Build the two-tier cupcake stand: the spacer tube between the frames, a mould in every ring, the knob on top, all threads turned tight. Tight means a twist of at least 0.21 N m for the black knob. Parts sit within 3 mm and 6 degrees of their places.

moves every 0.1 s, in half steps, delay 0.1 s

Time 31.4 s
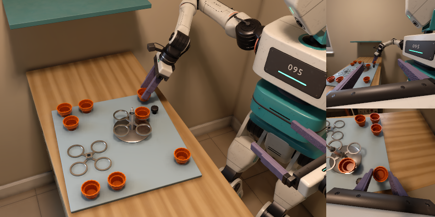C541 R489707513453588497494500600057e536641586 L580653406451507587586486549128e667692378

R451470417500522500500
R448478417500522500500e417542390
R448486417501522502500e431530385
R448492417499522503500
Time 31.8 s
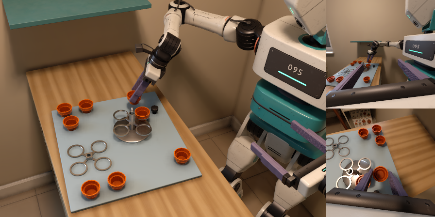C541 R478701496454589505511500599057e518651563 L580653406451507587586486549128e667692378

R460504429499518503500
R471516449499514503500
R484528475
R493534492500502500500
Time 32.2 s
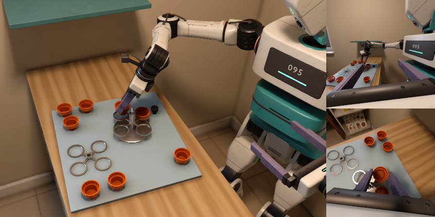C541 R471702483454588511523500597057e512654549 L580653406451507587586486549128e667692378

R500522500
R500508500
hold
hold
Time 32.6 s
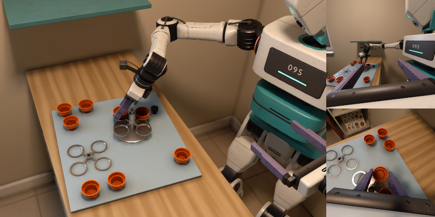C541 R470707482454588511524500597057e512656548 L580653406451507587586486549128e667692378

R500506500
R502510499498500501508
R503508501
R501504502500500500500
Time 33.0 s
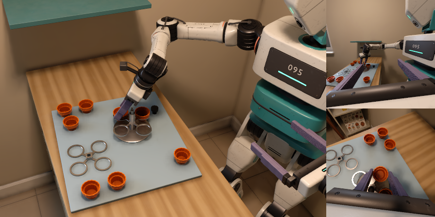C541 R470708482454588511524500597057e512656549 L580653406451507587586486549128e667692378

R500502500
hold
hold
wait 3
R495464498500490500500
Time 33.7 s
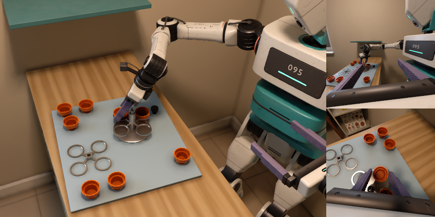C541 R470708482454588511524500597065e512656549 L580653406451507587586486549128e667692378

R485432494499480503500
R457426490499472503500
R427444484500468504506
R404476481500466504500
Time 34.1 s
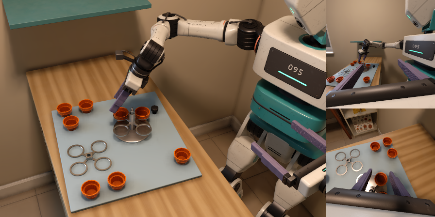C541 R464696481452588503508501600065e512653550 L580653406451507587586486549128e667692378

R396506478500464504500
R393526478498462505500
R396536478498462505500
R401542480498464505500
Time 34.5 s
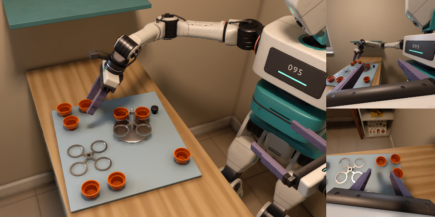C541 R439698476451586488477500597071e511653546 L580653406451507587586486549128e667692378

R411544481498468505500
R440542488498478505500
R473536492500488504500
R492522498
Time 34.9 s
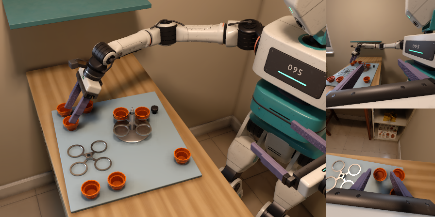C541 R425707473452585479460500592071e510656541 L580653406451507587586486549128e667692378

hold
hold
hold
R502514499
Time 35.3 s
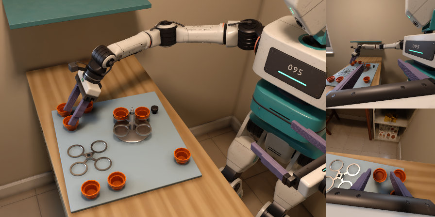C541 R425708473451585479460500592071e510657541 L580653406451507587586486549128e667692378

R503526501
R503528501
R500518500
R500510500
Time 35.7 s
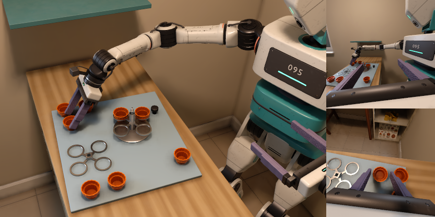C541 R426713473451585479460500592071e511658541 L580653406451507587586486549128e667692378

hold
hold
R500500500499500498484
hold
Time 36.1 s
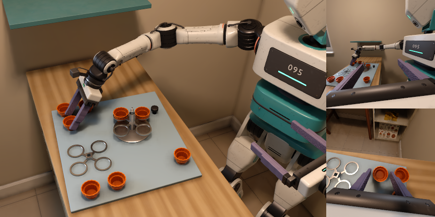C541 R425713473452585479460500592071e511658541 L580653406451507587586486549128e667692378

hold
hold
hold
hold
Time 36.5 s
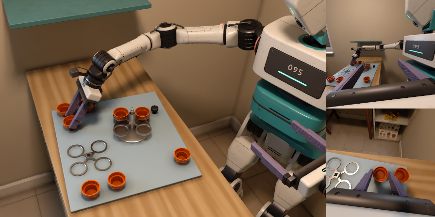C541 R425713473452585479460500592057e511658541 L580653406451507587586486549128e667692378

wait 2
R516482496500498500500
R536464491500496500500
R566460486501496502500
R591468478500494500500
